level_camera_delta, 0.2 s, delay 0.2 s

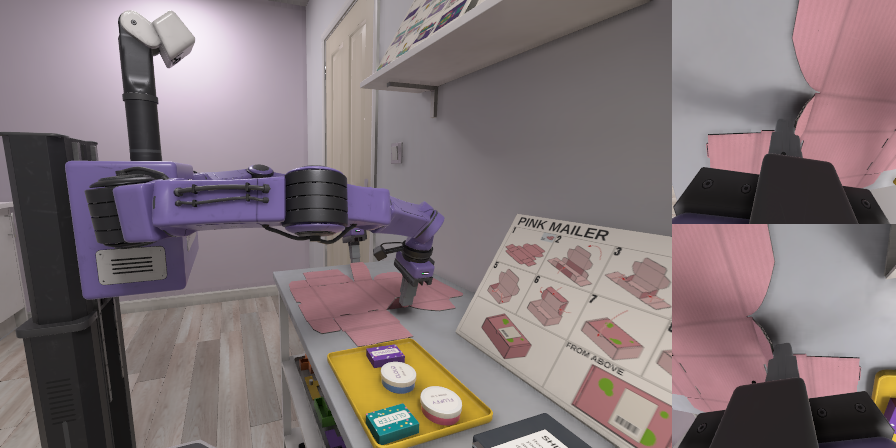R 173 314 754, -8 96 25, 30 27 -91, 0. L 67 315 1071, 9 96 -25, 31 -27 -91, 0. Base. Camera 362, 0 16 99, 100 0 0

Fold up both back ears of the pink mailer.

R483498552518500506500 L518498448482500494501 B500500500
